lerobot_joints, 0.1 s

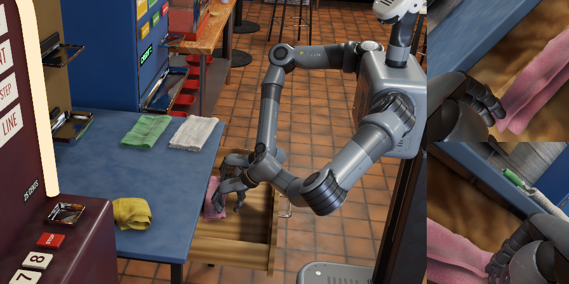R joints 82 29 -120 96 -162 77 -42, 545 -105 665, 38 -10 -92, 89 -23 40, 0, tips 15 43 123, 24 51 125, 6 46 124, -13 47 121. L joints 43 55 -85 114 7 -59 89, 508 100 690, 4 2 -100, -99 13 -4, 32, tips 17 -23 124, 26 -71 124, 6 -71 124, -15 -71 121. Torso joints 572. Base. Camera 403 1498 1705, 10 -87 -48, -99 -14 3
{"right_j1.pos": 82.5, "right_j2.pos": 29.2, "right_j3.pos": -119.8, "right_j4.pos": 96.4, "right_j5.pos": -161.9, "right_j6.pos": 77.3, "right_j7.pos": -42.3, "right_grip.pos": 0, "right_thumb_x.pos": 15.5, "right_thumb_y.pos": 43.2, "right_thumb_z.pos": 123.0, "right_index_x.pos": 23.8, "right_index_y.pos": 50.6, "right_index_z.pos": 125.0, "right_middle_x.pos": 5.6, "right_middle_y.pos": 46.2, "right_middle_z.pos": 124.3, "right_ring_x.pos": -12.6, "right_ring_y.pos": 47.4, "right_ring_z.pos": 121.3, "left_j1.pos": 43.3, "left_j2.pos": 55.3, "left_j3.pos": -85.3, "left_j4.pos": 113.8, "left_j5.pos": 7.0, "left_j6.pos": -59.1, "left_j7.pos": 88.9, "left_grip.pos": 33, "left_thumb_x.pos": 17.0, "left_thumb_y.pos": -22.8, "left_thumb_z.pos": 123.7, "left_index_x.pos": 25.7, "left_index_y.pos": -70.9, "left_index_z.pos": 124.5, "left_middle_x.pos": 5.6, "left_middle_y.pos": -71.4, "left_middle_z.pos": 124.3, "left_ring_x.pos": -14.7, "left_ring_y.pos": -71.0, "left_ring_z.pos": 121.1, "t1.pos": 571.9, "forward.pos": 0.0, "left.pos": 0.0, "turn_left.pos": 0.0}

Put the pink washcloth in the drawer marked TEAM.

{"right_j1.pos": 82.7, "right_j2.pos": 29.4, "right_j3.pos": -119.8, "right_j4.pos": 96.7, "right_j5.pos": -161.8, "right_j6.pos": 77.5, "right_j7.pos": -42.3, "right_grip.pos": 0, "right_thumb_x.pos": 21.6, "right_thumb_y.pos": 74.1, "right_thumb_z.pos": 106.0, "right_index_x.pos": 21.8, "right_index_y.pos": 28.5, "right_index_z.pos": 114.3, "right_middle_x.pos": 5.6, "right_middle_y.pos": 37.4, "right_middle_z.pos": 118.2, "right_ring_x.pos": -12.1, "right_ring_y.pos": 47.4, "right_ring_z.pos": 121.3, "left_j1.pos": 43.3, "left_j2.pos": 55.3, "left_j3.pos": -85.3, "left_j4.pos": 113.8, "left_j5.pos": 7.0, "left_j6.pos": -59.1, "left_j7.pos": 88.9, "left_grip.pos": 33, "left_thumb_x.pos": 17.1, "left_thumb_y.pos": -22.7, "left_thumb_z.pos": 123.5, "left_index_x.pos": 25.7, "left_index_y.pos": -70.8, "left_index_z.pos": 124.6, "left_middle_x.pos": 5.6, "left_middle_y.pos": -71.4, "left_middle_z.pos": 124.8, "left_ring_x.pos": -15.2, "left_ring_y.pos": -71.8, "left_ring_z.pos": 121.1, "t1.pos": 572.0, "forward.pos": 0.0, "left.pos": 0.0, "turn_left.pos": 0.0}
